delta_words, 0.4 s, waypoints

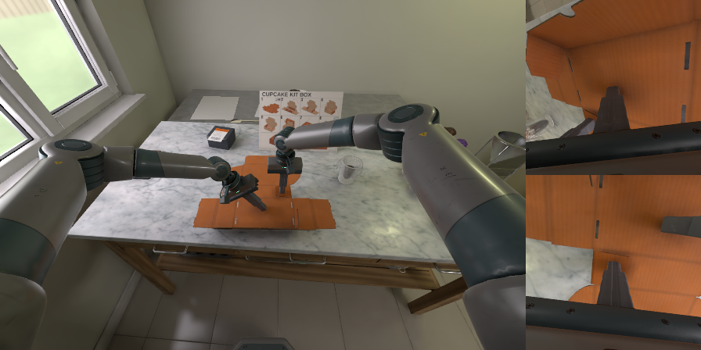R 83 646 560, 1 100 0, -100 1 3, 0. L 0 654 475, 57 82 0, -82 57 1, 0. Base. Camera 1570, 0 70 71, 100 0 0

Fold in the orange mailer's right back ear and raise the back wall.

R right 35 up 32 away 3 tipaway 0 L left 1 down 10 near 3 tipnear 1 tipleft 1 open 1 B500500500
